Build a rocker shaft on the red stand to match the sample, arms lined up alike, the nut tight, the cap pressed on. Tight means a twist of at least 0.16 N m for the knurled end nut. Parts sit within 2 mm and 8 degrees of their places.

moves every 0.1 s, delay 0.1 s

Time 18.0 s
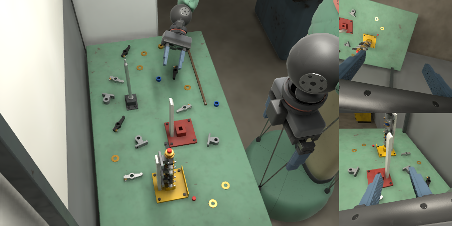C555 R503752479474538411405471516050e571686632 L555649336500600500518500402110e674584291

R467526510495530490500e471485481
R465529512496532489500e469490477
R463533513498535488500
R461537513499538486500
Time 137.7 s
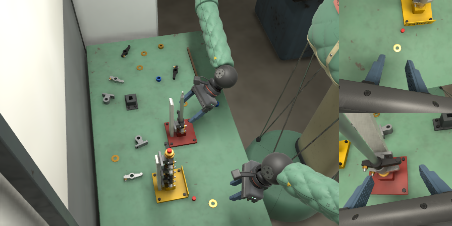C555 R520786452434570472461499592077e547721586 L552765357458590508517499599040e653659271

R501526548500470500500
R498525546500471500500
R496521536499476500500
R496517527499482499500
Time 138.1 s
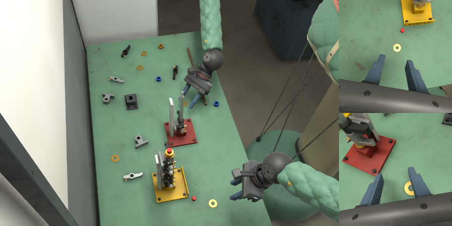C555 R520797470450569448427499568048e557706610 L552765357458590507517500599040e653659271

R498512516500489499500
R499506507500494500500
R501503503
hold
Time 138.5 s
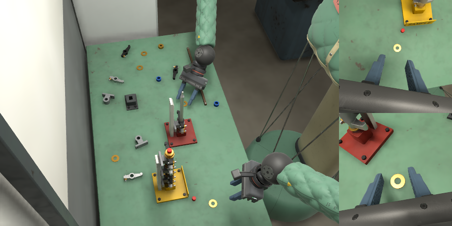C555 R519802476459569441418500557048e559700616 L552765357458590508517499599040e653659271

R501499501
hold
hold
R501502501
R501504501
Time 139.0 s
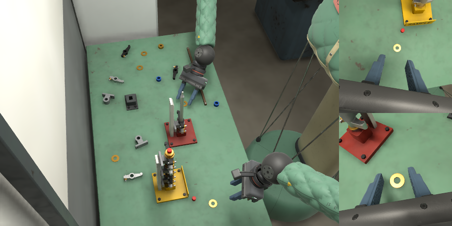C555 R519802476459569441418500557048e559700616 L552765357458590508517500599040e653659271

R501505500
R501504500
R501504501
R501503501
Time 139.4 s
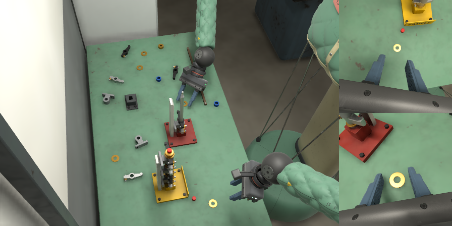C555 R519805476459569441418500557048e559701615 L552765357458590508517500599040e653659271

R501502501
R501501501
R501501501
R500501501
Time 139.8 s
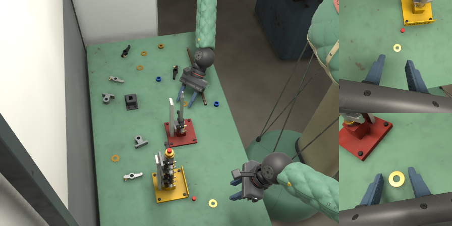C555 R519806476459569441418500557048e559703615 L552765357458590508517500599040e653659271

R500502501
R501499501
hold
hold
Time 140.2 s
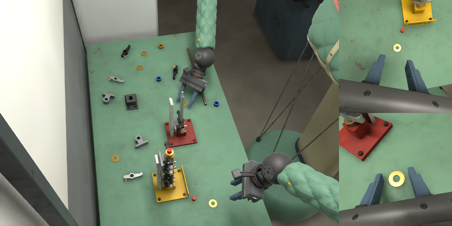C555 R519806476459569441418500557048e559703615 L552765357458590508517500599040e653659271

hold
hold
hold
R500499501500500500476
hold
